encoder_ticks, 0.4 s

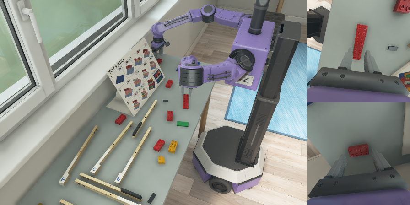R joints 96 12 58 49 -39 -85 65, 646 -136 785, 0 0 -100, 17 99 0, 71. L joints 118 57 46 140 -73 -77 27, 325 186 792, 0 -1 -100, 95 30 0, 33. Torso joints 658. Base. Camera 12 1337 1763, 31 -68 -66, -91 -41 -1
3140,2181,2703,2604,1600,1085,2790,71,3395,2701,2570,3641,1213,1168,2357,33,658,0,0,2048

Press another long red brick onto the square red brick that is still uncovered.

3139,2180,2703,2602,1600,1085,2789,71,3388,2707,2555,3642,1190,1173,2363,33,658,0,0,2048
